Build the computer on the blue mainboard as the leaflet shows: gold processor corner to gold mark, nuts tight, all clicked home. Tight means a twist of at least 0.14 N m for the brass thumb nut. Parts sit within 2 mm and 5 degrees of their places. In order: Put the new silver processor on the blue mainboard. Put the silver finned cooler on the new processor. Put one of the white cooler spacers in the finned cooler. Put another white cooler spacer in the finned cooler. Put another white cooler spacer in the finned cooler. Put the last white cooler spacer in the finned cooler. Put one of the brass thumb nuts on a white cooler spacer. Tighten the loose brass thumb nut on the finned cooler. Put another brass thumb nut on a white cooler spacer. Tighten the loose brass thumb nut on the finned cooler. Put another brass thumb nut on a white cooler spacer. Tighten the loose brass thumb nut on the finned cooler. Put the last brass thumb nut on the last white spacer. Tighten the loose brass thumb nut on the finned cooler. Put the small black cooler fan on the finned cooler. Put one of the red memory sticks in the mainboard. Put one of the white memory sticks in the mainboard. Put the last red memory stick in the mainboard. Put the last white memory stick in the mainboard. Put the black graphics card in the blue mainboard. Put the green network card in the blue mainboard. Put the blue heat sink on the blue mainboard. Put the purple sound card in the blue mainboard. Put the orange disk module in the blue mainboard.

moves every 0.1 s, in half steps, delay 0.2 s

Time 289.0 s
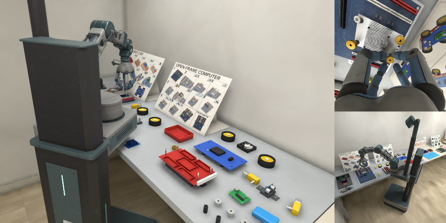C523 R435621631500600500592500538030t500476658i524500657m500525657r476500657e419532565

R498498500500384500500
R500500500500384500500e500500500
R500500500500384498500
R500500500500384498500
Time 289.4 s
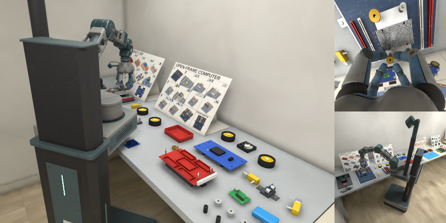C523 R435621631500600500521500598030t500476658i524500657m500525657r476500657e420531565

R500500500500386500500
R500500500500386500500
R500498500500384500500e503498504
R500500500500384498500
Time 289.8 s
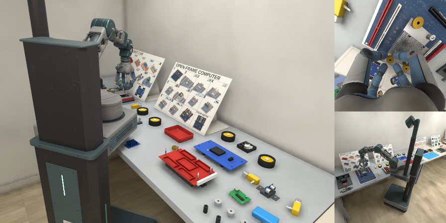C523 R435621631500600500448500586030t500476658i524500657m500525657r476500657e420530565

R502500500500384498500
R500500500500384500500e503498504
R500500500500384500500
R500500500500386500500
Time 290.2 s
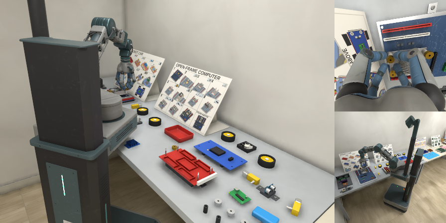C523 R435621631500600500401500516030t500476658i524500657m500525657r476500657e420528566

R500498500500386498500
R500502500500394500500e500498500
R500510498500412500500
R500514498500442500500
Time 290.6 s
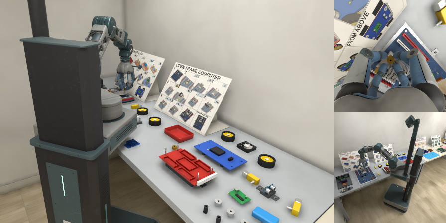C523 R435621631500600500429500429030t500476658i524500657m500525657r476500657e421527566

R502510500500474500500
hold
hold
Rt500505500i495500500m500497501r504500500
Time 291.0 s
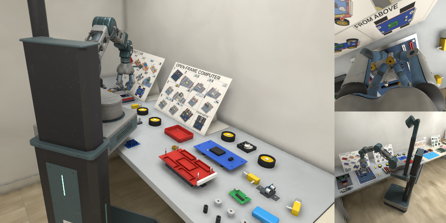C523 R435623631500600500451500413029t500476658i524500657m500524657r476500657e421528567

hold
Rt500505500i495500500m500497501r504500500
Rt500505500i495500500m500496500r504500500
Rt500505500i495500500m500495500r504500500
Rt500501500i495500500m500495500r499500500
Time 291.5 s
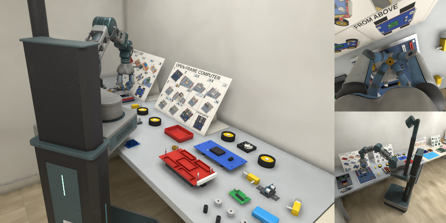C523 R435624631500600500450500413021t500481658i520500657m500521658r479500657e422528567

Rt500504497i494500497m500494497r506500497
Rt500511494i484500491m500484491r516500492
Rt500514492i481500488m500481488r520500489
Ri482500489m500482490r519500490
R498498500500504500500t500512494i483500490
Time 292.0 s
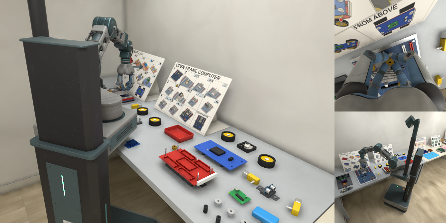C523 R436624631500600500450500413017t500482657i517500658m500519658r481500657e421528567

R498498500500528500500
R500498500500558500500t500513494i481500490m500481490r519500490
R500498500500586500500t500514493i479500488m500478488r522500488
R498498500500606500500t500516492i476500486m500476486r524500486e493510493
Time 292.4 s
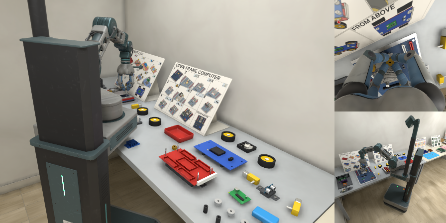C523 R436624631500600500438500421016t500483657i517500657m500518657r481500657e421528567

R498498500500614500500t500517491i475500485m500475485r525500485
R498498500500616500500
R500498502500616500500t500516491
R500498502500616500500
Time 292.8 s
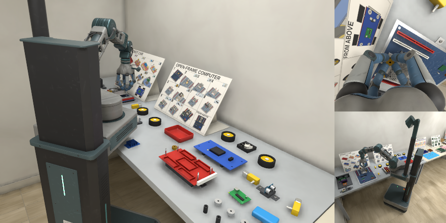C523 R435624631500600500401500488015t500484657i516500657m500518657r482500657e421529566

R500498502500616500500e498508500
R500498502500616500500
R500498502500616500500
R500498502500616500500e497506496
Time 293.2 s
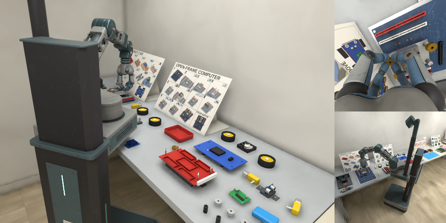C523 R435624631500600500426500568015t500484657i516500657m500518657r482500656e420530566

R502498502500616500500
R502498502500616500500
R502498502500616500500e497506494
R502498502502616500500
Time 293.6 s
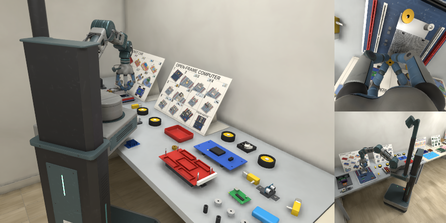C523 R435624631500600500504500600015t500484657i516500657m500518657r482500657e420531566

R502498500502616500500
R502498500500616500500
R502498500500616500500e498506498
R502498500500616500500
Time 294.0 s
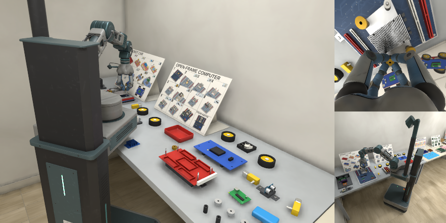C523 R435624631500600500571500570015t500484656i516500657m500518657r482500657e419532565

R502498500500616500500
R502498498500616500500e497506494
R502498498502616500500
R502498498502616500500
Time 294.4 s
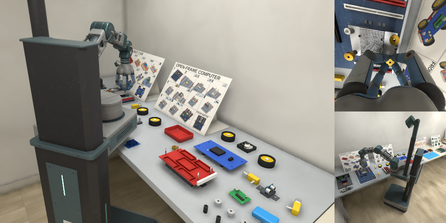C523 R435624631500600499598500481015t500484656i516500657m500518657r482500657e419534565

R502498498500616502500
R500498498500612502500e499508496
R500498498500596500500
R500498498500574500500t500515492m499475484
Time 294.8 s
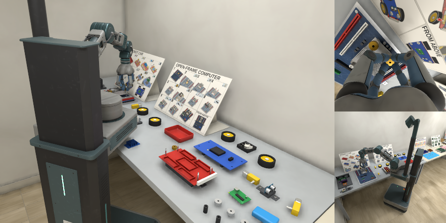C523 R435624631500600500549500413015t500484656i516500657m500518657r482500657e419535565

R500498498500542500500
hold
R500498500500502500500
hold
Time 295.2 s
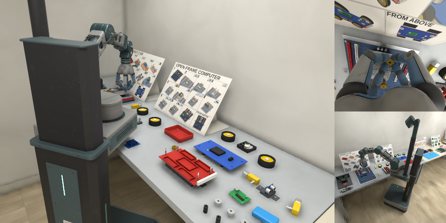C523 R436624631500600500506500400015t500484657i516500657m500518657r482500657e419535565

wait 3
Rm499475485r525500485
R498496498
hold
hold
Rt500508496i487500493m499487493r513500493
Rt500501500i501500500m500501500r501500500
Rt500498500i502500500m500502500r498500500
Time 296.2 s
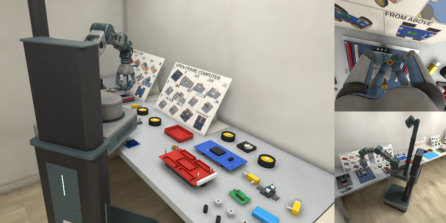C523 R435624631500600500505500400015t500484657i516500657m500518657r482500656e419535565

Rt500496500i504500500m500504500r496500500
Rt500496499i503500499m500504499r496500499
Rm500503500
Rm500501500r499500500
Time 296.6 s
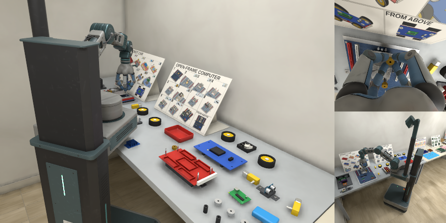C523 R435624631500600500506500400022t500480657i520500657m500521657r479500657e419535564

Rt500498501i503500501m500501501r499500501
R502496500
R502490500
R500488500500484500500t500499500i501500500
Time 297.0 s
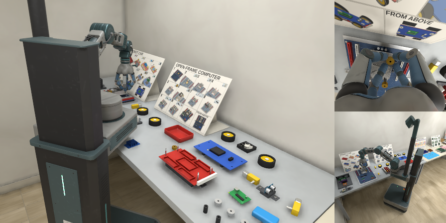C523 R435623631500600500506500400027t500478657i522500657m500523657r477500657e419535564

R500490500500458500500t500499500i501500500r499500500
R500496500500428500500
R500498500500402500500m500501500
R500500500500388498500e498498502
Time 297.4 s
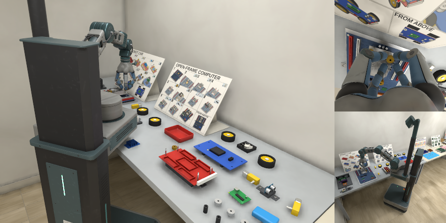C523 R435621631500600500535500406029t500476657i524500657m500524657r476500657e419533564

R500500500500384498500
R500500500500384500500e500502498
R502500500500384500500
R500500498500386500500
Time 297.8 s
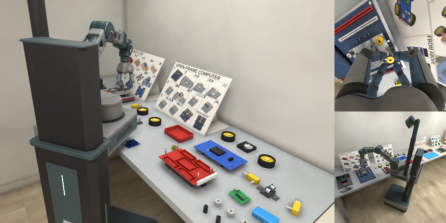C523 R435621631501600500589500454030t500476657i524500657m500525658r476500657e419533564

R500500500500386500500
R500500500498384500500
R500500500498384500500e500502500
R500498500500384500500
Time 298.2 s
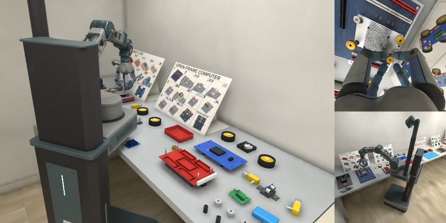C523 R435621631500600500588500547030t500476657i524500657m500525658r476500657e419531565

R500498500500384500500
R502500500500384500500
R500502500500384500500
R500500500500386500500e500500500
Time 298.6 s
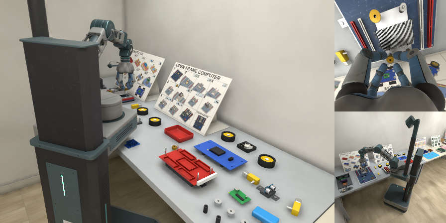C523 R435621631500600500521500598030t500476657i524500657m500525658r476500657e420530565

R500498500500386498500
R500500500500384498500
R500500500500384500500
R502500500500384500500
